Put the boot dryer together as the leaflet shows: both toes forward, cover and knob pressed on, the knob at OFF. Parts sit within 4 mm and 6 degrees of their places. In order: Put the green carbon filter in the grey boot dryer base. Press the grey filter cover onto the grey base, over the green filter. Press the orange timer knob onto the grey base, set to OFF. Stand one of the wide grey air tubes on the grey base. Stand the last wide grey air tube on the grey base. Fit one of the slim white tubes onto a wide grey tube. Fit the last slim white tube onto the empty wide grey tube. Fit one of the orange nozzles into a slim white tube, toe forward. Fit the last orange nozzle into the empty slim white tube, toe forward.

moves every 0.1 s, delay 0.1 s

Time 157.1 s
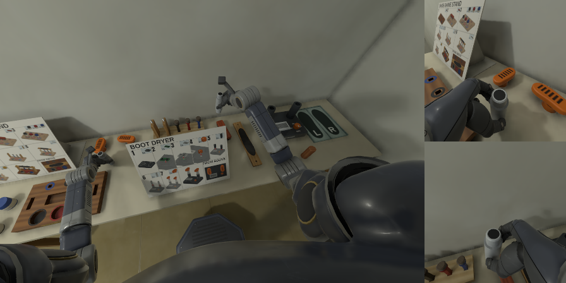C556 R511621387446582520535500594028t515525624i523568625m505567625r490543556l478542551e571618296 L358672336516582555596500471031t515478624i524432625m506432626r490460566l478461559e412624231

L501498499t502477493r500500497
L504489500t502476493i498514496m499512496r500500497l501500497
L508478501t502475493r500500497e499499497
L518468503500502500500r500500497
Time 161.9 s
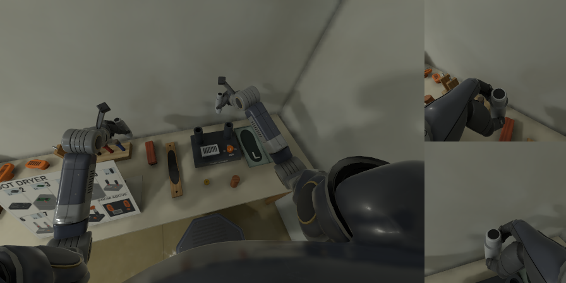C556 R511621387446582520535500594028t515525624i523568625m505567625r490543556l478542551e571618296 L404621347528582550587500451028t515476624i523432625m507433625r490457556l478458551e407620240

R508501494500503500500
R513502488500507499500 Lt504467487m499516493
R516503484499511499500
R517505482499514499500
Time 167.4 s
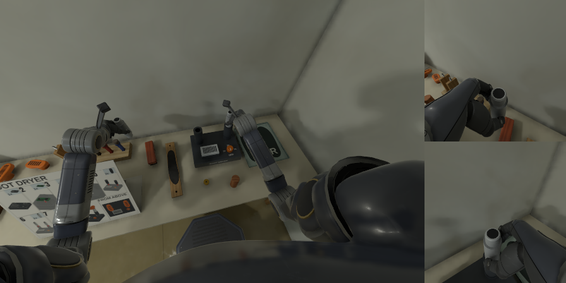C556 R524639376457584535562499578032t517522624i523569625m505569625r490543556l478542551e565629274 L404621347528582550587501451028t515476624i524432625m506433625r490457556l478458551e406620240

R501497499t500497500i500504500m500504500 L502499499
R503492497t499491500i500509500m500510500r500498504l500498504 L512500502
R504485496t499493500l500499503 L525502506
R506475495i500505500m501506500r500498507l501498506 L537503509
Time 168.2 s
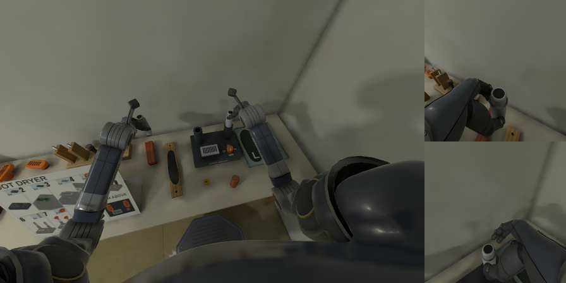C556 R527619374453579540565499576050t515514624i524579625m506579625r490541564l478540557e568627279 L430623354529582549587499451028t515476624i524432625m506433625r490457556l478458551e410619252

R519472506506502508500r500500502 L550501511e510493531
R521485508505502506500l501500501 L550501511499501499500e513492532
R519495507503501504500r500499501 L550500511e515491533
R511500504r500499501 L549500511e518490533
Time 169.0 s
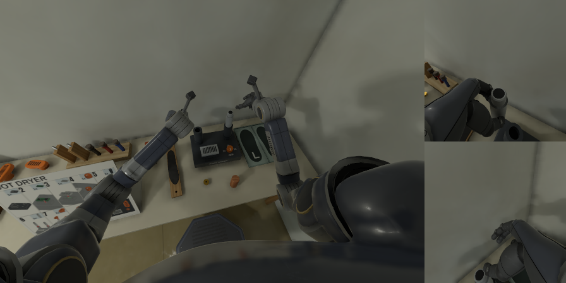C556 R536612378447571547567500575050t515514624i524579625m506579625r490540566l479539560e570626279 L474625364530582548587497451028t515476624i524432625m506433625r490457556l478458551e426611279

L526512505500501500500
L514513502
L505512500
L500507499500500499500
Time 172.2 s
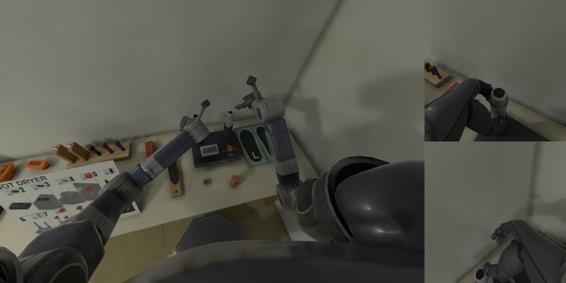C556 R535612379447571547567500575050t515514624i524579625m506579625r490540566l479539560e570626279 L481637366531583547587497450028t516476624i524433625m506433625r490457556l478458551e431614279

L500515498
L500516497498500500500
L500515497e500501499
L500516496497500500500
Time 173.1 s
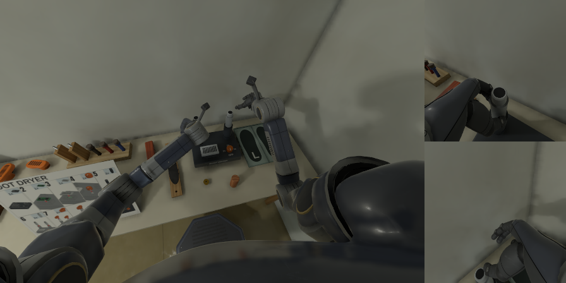C556 R535612379447571547567500575050t515514624i524579625m506579625r490540566l479539560e570626280 L481640367531583547586496450028t518476624i525433625m507433625r490457556l478458551e431614279

L500501499500499500500
hold
hold
hold
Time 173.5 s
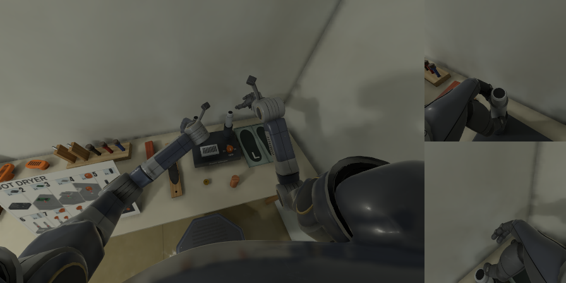C556 R535612378447571547567500575050t515514624i524579625m506579625r490540566l479539560e570626279 L481639366531583547587496450028t517476624i524432625m506433625r490457556l478458551e431614278

L500501499t501482496i499509498m500508498
Lt500501500i500501500m500501500
L500500499t500501500i500499500m500499500
Lt500502500i500497500m500497500
L500499499t500502500i500496500m500496500
L499497498t499507500i500492500m500491500r500501502l500501501
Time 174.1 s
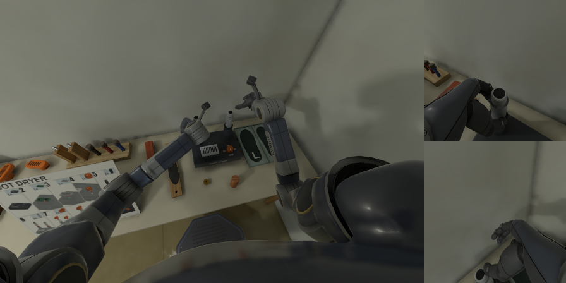C556 R535612378447571547567500575050t515514624i524579625m506579625r490540566l479539560e570626279 L481639366531583547587496450035t517479624i525429626m506430625r490457556l478458551e431614278

L497489496t499508500i499491500m500491500r500500504l500500503
L495480494t498506500r500501503l500501503
L490470492501500500500t499502500r500502506l501502506e491495503
L483464491503500499500r500502505e485496500
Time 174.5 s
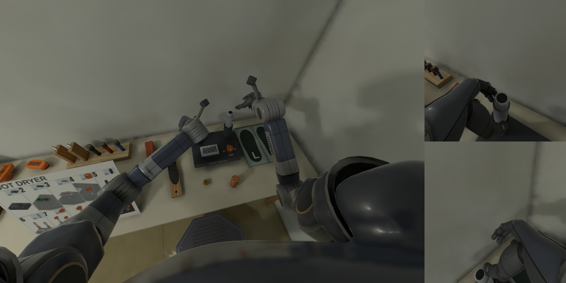C556 R535612378447571547567500575050t515514624i524579625m506579625r490540566l479539560e570626279 L479631364531582548587496450050t516486624i524421626m506421625r490458560l478460555e429613279

L467472490506500498500r500500504l500500503e478505484
L453485489508500497500r500500502l500500502e473514466
L447493488509500497500r500500502e475518455
L449496489508500497500e482518454
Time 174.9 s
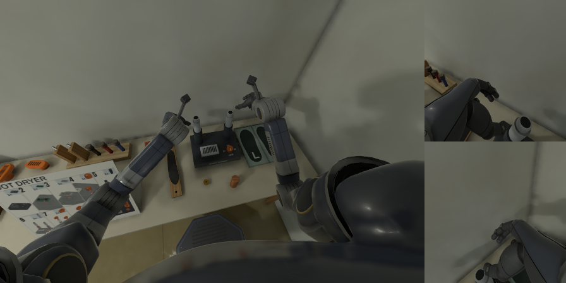C556 R535612378447571547566500575050t515514624i524579625m506579625r490540566l479539560e570626279 L461623360534576556587499450050t515486624i524420626m506421625r490459565l478461559e419618266

L459497491506500498500l501500501e490513463
L471498493504500499500e494508475
L485499496e497503488
hold
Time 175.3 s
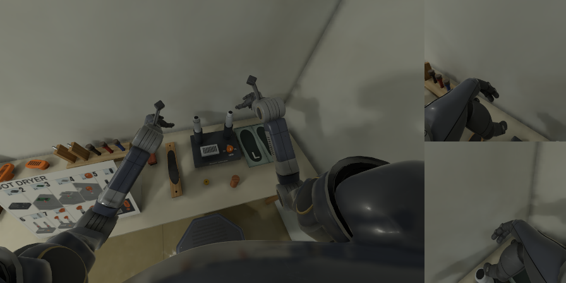C556 R535611378447571547566500575050t515514624i524579625m506579625r490540566l479539560e570626279 L447621358535571561587500450050t515486624i524420626m506421625r490459566l479461559e415622254

hold
hold
hold
L500499499
B500502500
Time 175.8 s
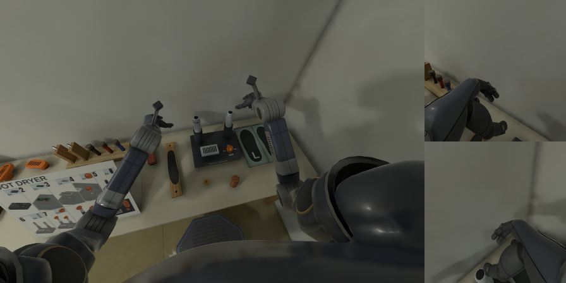C556 R535611378447571547567500575050t515514624i524579625m506579625r490540566l479539560e570626279 L447621358535571561587500450050t515486624i524420626m506421625r490459566l479461560e415622254

B500505500
B500510500
B500515500
B500520500
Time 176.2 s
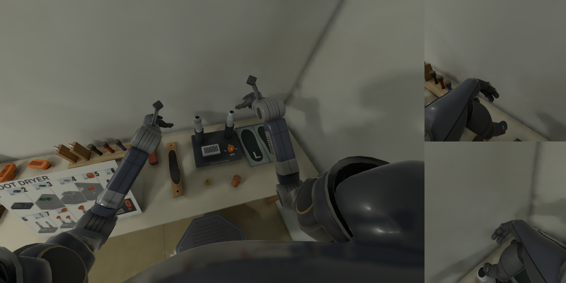C556 R535612378447571547566501575050t515514624i524579625m506579625r490540566l479539560e569626279 L447621358535571561587500450050t515486624i524420626m506421625r490459566l479461560e415622254

B500525500
B500530500
B500534500
B500539500
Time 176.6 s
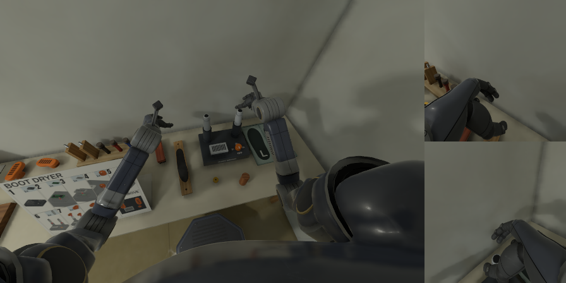C556 R535612378447571547566500575050t515514624i524579625m506579625r490540566l479539560e570626279 L447621358535571561587500450050t515486624i524420626m506421625r490459566l479461560e415622254

B500543500
B500547500
B500551500
B500555500
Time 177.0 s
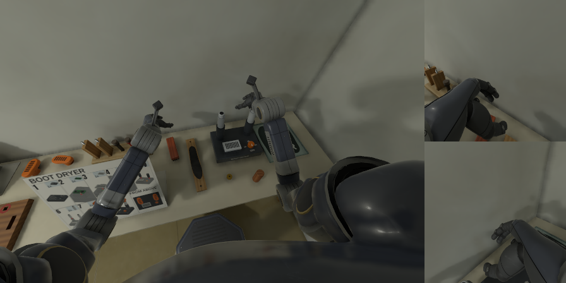C556 R535612378447571547566500575050t515514624i524579625m506579625r490540566l479539560e570626279 L447621358535571561587500450050t515486624i524420626m506421625r490459566l479461560e415622254

B500558500
B500560500
B500563500
B499566500
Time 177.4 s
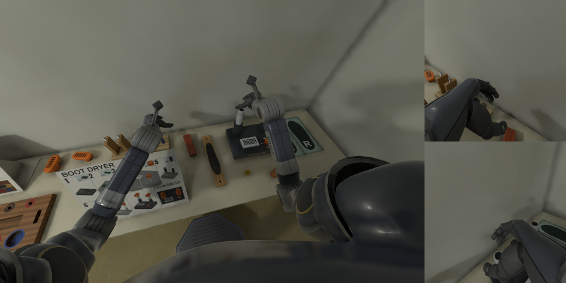C556 R535612378447571547566500575050t515514624i524579625m506579625r490540566l479539560e570626279 L447621358535571561587500450050t515486624i524420626m506421625r490459566l479461560e415622254

B499568500
B500569500
B500571501
B500572501
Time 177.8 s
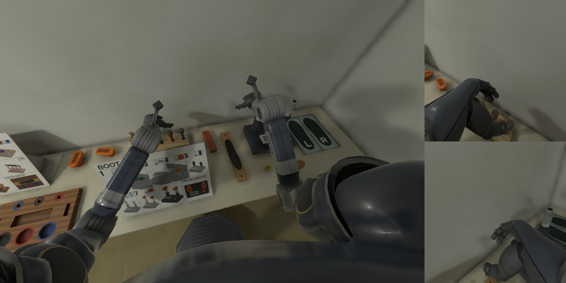C556 R535611378447571547567500575050t515514624i524579625m506579625r490540566l479539560e570626279 L447621358535571561587500450050t515486624i524420626m506421625r490459566l479461560e415622254

B500573500
B500573500
B500573500
B500572500
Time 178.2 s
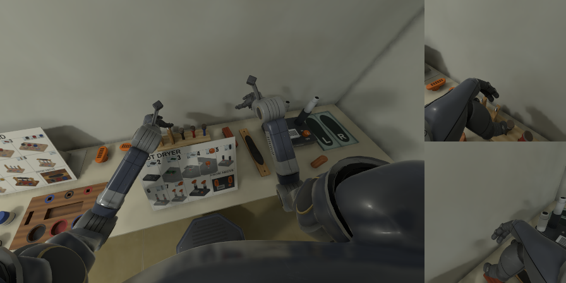C556 R535611378447571547567500575050t515514624i524579625m506579625r490540566l479539560e570626279 L448621358535571561587500450050t515486624i524420626m506421625r490459566l479461560e416622254

B500572500
B500571500
B500569500
B500567500
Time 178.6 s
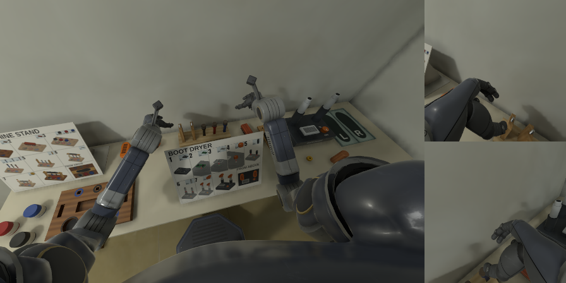C556 R536611378447571547567500575050t515514624i524579625m506579625r490540566l479539560e571626279 L448621358535571561587500450050t515486624i524420626m506421625r490459566l479461560e416622254

B500565500
B500563500
B500560500
B500557500
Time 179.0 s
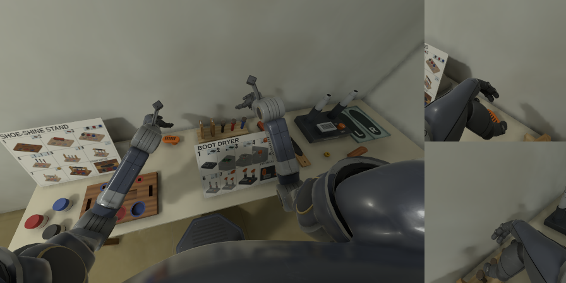C556 R536611378447571547567500575050t515514624i524579625m506579625r490540566l479539560e571626279 L448621358535571561587500450050t515486624i524420626m506421625r490459566l479461560e416622254

B500553500
B500550500
B500546500
B500542500
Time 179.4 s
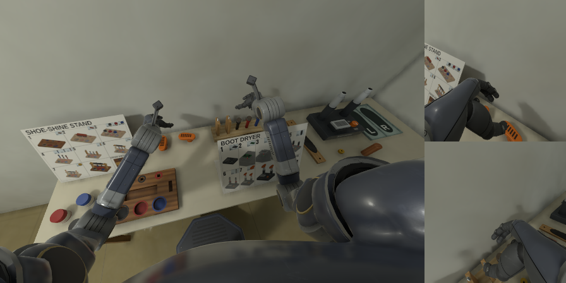C556 R536611378447571547567500575050t515514624i524579625m506579625r490540566l479539560e571626279 L448621358535571561587500450050t515486624i524420626m506421625r490459566l479461560e416622254

B499538500
B499533500
B500528500
B501523500
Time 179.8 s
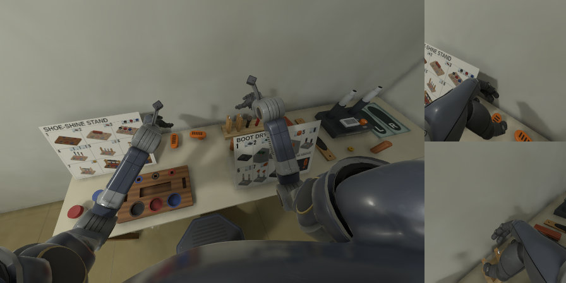C556 R536611378447571547567500575050t515514624i524579625m506579625r490540566l479539560e571626279 L448621358535571561587500450050t515486624i524420626m506421625r490459566l479461560e416622254

B500519500
B500514500
B500509500
hold
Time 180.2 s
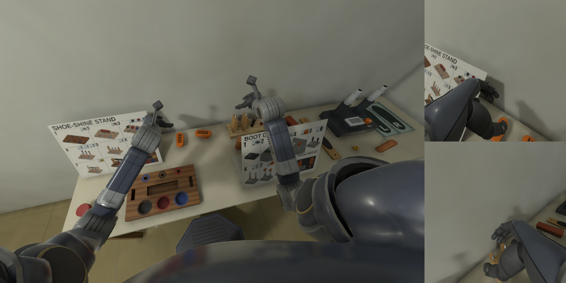C556 R536611378447571547567500575050t515514624i524579625m506579625r490540566l479539560e571626279 L448621358535571561587500450050t515486624i524420626m506421625r490459566l479461560e416622254

hold
hold
R492507501498498498500t500493500i500508500m500508500
R479514502497495496500t500492500
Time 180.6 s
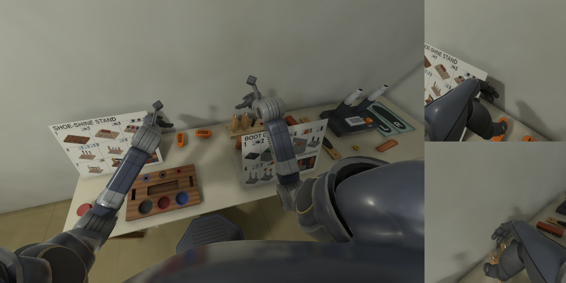C556 R534613379448572545566501575052t515513624i524581625m506580625r490540566l479539560e570626280 L447621358535571561587500450050t515486624i524420626m506421625r490459566l479461560e415622254

R470520504495492493500
R467523505493490491500
R468523506493490489500
R470521505493489489500
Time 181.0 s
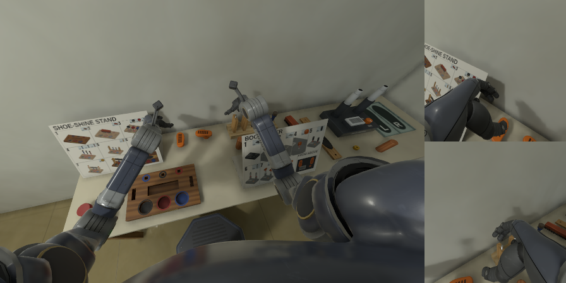C556 R521623381453582531555500584065t515506624i524587625m506587625r490540566l479539560e569623287 L448621358535571561587500450050t515486624i524420626m506421625r490459566l479461560e416622254

R471520504494488489500e499487525
R472519504494489489500
R473518504495489488500
R472518504495488488500
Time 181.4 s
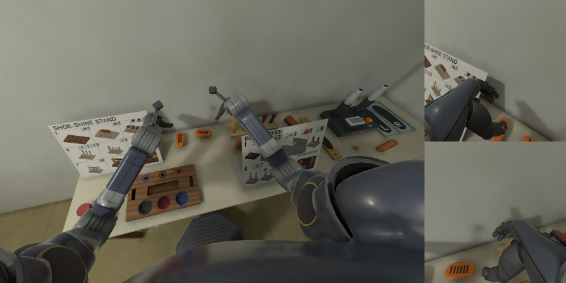C556 R508632382464592515539500592065t515506624i524587625m506587625r490540566l479539560e567617298 L448621358535571561587500450050t515486624i524420626m506421625r490459566l479461560e415622254

R473519504496489488500
R473520504496489488500
R472522503497489487500
R472525503498489487500
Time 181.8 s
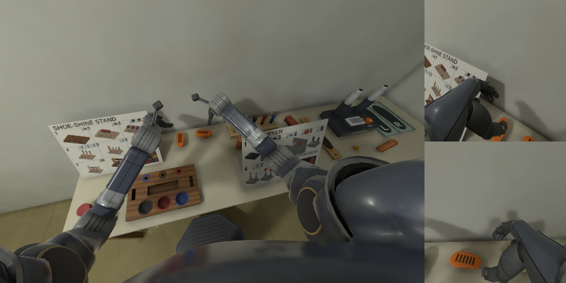C556 R497642384481598504523500597065t515506624i524587625m506587625r490540566l479539560e560612307 L448621358535571561587500450050t515486624i524420626m506421625r490459566l479461560e416622254

R475530503498489488500e479487515
R479534502499490489500e480489512
R487531501500492492500
R495523500500495495500
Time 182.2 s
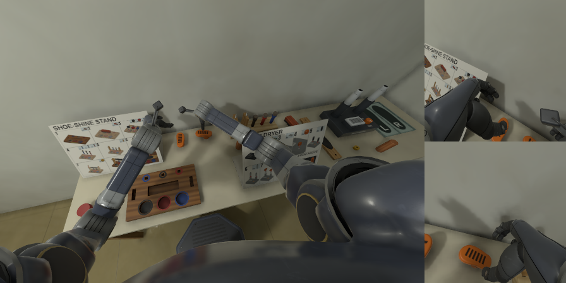C556 R488657385498600500508500600065t515506624i524587625m506587625r490540566l479539560e552608311 L448621358535571561587500450050t515486624i524420626m506421625r490459566l479461560e416622254

R500512499500498497500
hold
hold
hold
hold
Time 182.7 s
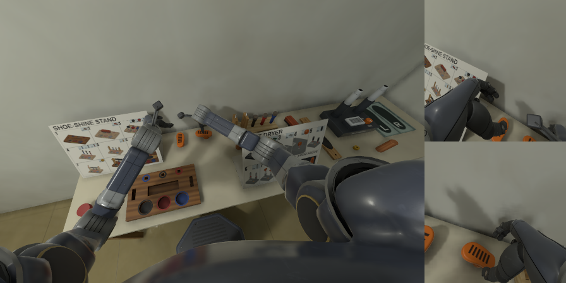C556 R488660385500600500506500600065t515506624i524587625m506587625r490540566l479539560e551608311 L448621358535571561587500450050t515486624i524420626m506421625r490459566l479461560e416622254

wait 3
R500510499t500505500i500499500m500499500
R500522499t501516500i499493500m500493500r500501498l500500498
R500529499t500505500i500498500m500498500r500501500l501500500
R499531499500500501500t501516498i499491499m500491499r500500498l500500499
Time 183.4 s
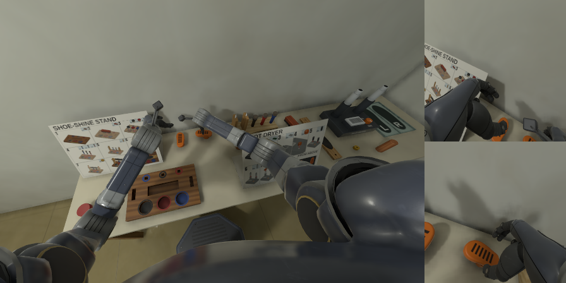C556 R488668385500600500506500600051t516516624i523583625m506583625r490541565l479539559e549609310 L448621358535571561587500450050t515486624i524420626m506421625r490459566l479461560e416622254

R500526498t499494500i501500500m500500501r500500501l500500501
R500517498
R500509499t499490501m500503501
Rt500496500i500501500
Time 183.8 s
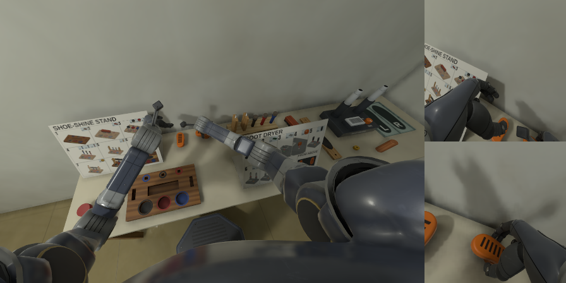C556 R488677385500600500506500600055t515511624i524582625m507582626r490541566l478539559e547611308 L448621358535571561587500450050t515486624i524420626m506421625r490459566l479461560e416622254

R501499499
hold
Rt500505500i500496500m500495500
Rt500506500i500495500
Ri500495500m500494500
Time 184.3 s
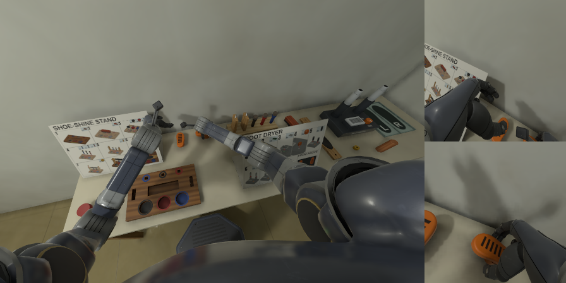C556 R488677385499600500506500600051t515514624i524580625m506579626r490541566l478539559e547611308 L448621358535571561587500450050t515486624i524420626m506421625r490459566l479461560e416622254

Rt500504500i500495500m500494500
Rt500504500i500495500m500494500
Rt500499500i500495500m500499500
Rt501506500i499498500m500497499
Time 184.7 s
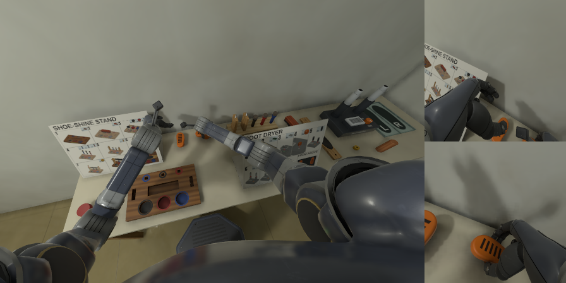C556 R488677385499600500506500600045t515515625i524575626m507575626r490541566l478539559e547611308 L448621358535571561587500450050t515486624i524420626m506421625r490459566l479461560e416622254

Rt502520497i499492499m499491497r500500498l501501498
Rt503533492i498487497m499485495r500500497
Rt503535489i498484496m499484494l501500497
R500497499t503535489i498481496m500481494r500500497l500500498
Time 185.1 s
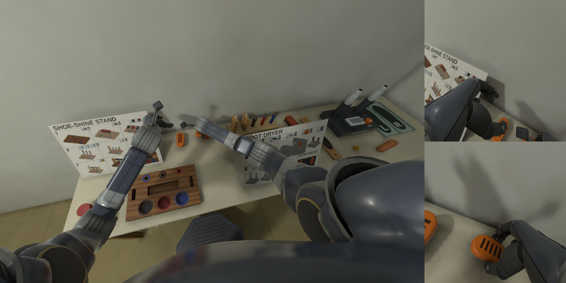C556 R488677385499600500506500600041t515518624i523575625m506574625r490541564l479540557e547611308 L448621358535571561587500450050t515486624i524420626m506421625r490459566l479461560e416622254

R500488499r500500497l500500498
R501477499500499500500l500500498
R501464499500495500500t502534489r500500497l501501498e512493507
R501453500500491500500
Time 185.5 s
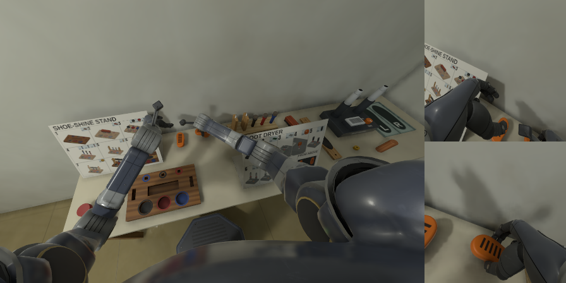C556 R488668385499600500503500600041t515518624i524575626m507574626r490540560l479540555e550610309 L448621357535571561587500450050t515486624i524420626m506421625r490459566l479461560e416622253

R501447500500487500500r500500497l500501498
R502446499500484500500
R508448500500483500500
R515452502499482500500r499501498l500501498e522485510
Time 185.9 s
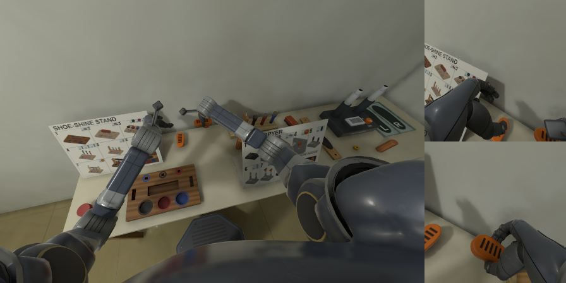C556 R489645385500600500480500598041t515518624i524575626m507574626r491540558l479541553e558606312 L448622358535571561587500450050t515486624i524420626m506421625r490459566l479461560e416622253

R524457504499481500500e526484508
R530463504500481500500e527487503
R536469505500482500500r500502499e527489500
R540473506500482500500e526489499
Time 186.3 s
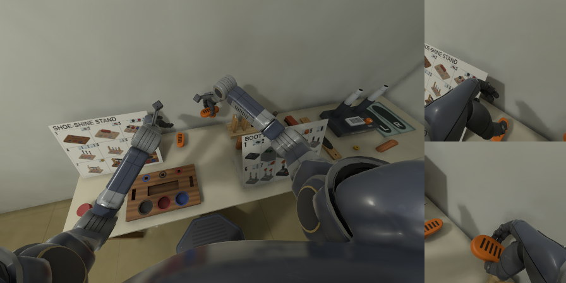C556 R502628387500600500453500588041t515518624i524575626m507574626r490542556l478542551e570600314 L448621357535571561587500450050t515486624i524420626m506421625r490459566l479461560e416622254

R543474507500482500500e525487499
R545474507500482500500
R545475507500483500500
R543476506500486500500
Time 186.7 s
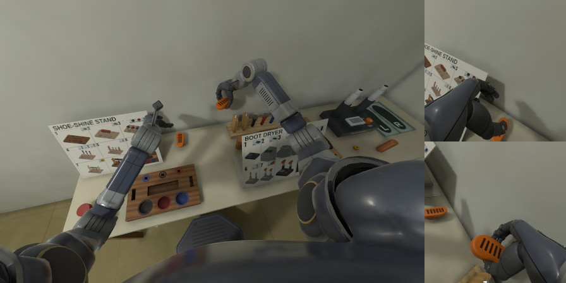C556 R521617391500600500431500573041t515518624i524575626m507574626r490543556l478542551e580594313 L448621357535571561587500450050t515486624i524420626m506421625r490459566l479461560e415622254

R535480504500490500500
R524485503500493500500
R512492501
hold
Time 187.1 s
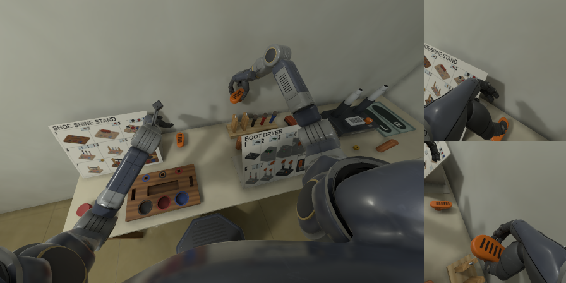C556 R533611393499600500424500565041t515518624i524575626m507574626r490543556l478542551e584590314 L447621358535571561587500450050t515486624i524420626m506421625r490459566l479461560e415622254

R500499499
hold
hold
B500494500
B500483500
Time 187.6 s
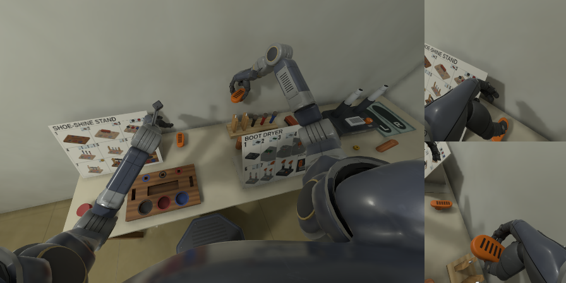C556 R533610393500600500424500565041t515518624i524575626m507574626r490543556l478542551e585590314 L448621358535571561587500450050t515486624i524420626m506421625r490459566l479461560e416622254

B500471501
B500460501
B500451500
B500445500
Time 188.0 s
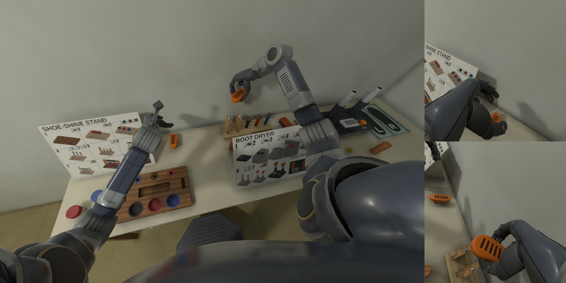C556 R533610393500600500424500565041t515518624i524575626m507574626r490543556l478542551e585590314 L448621358535571561587500450050t515486624i524420626m506421625r490459566l479461560e416622254

B500442501
B500441501
B500442501
B500446501
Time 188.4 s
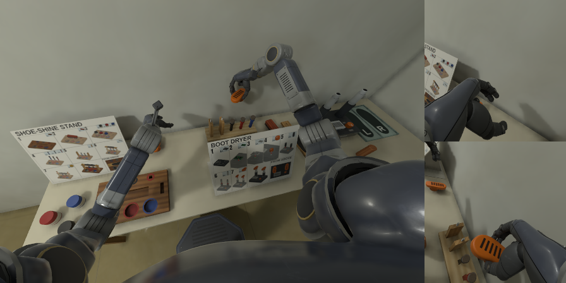C556 R533611393500600500424500565041t515518624i524575626m507574626r490543556l478542551e584590314 L447621357535571561587500450050t515486624i524420626m506421625r490459566l479461560e415622254

B500453501
B500462500
B500472500
B500483500
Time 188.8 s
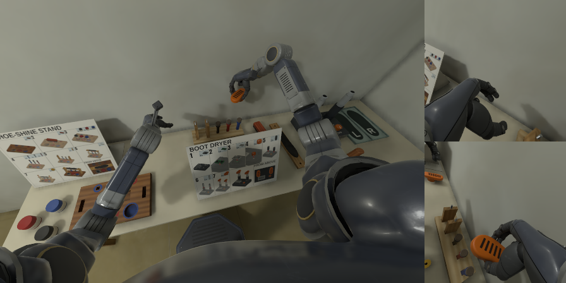C556 R532611393499600499424500565041t515518624i524575626m507574626r490543556l478542551e582590314 L447621357535571561587500450050t515486624i524420626m506421625r490459566l479461560e414622253

R496498498500500499500
hold
hold
hold
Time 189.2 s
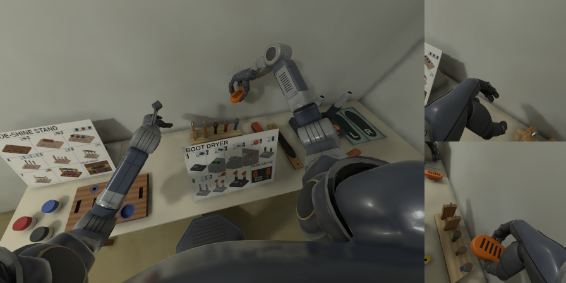C556 R532610393500600499424501565041t515518624i524575626m507574626r490543556l478542551e584590314 L447621357535571561587500450050t515486624i524420626m506421625r490459566l479461560e416622253

hold
hold
hold
hold
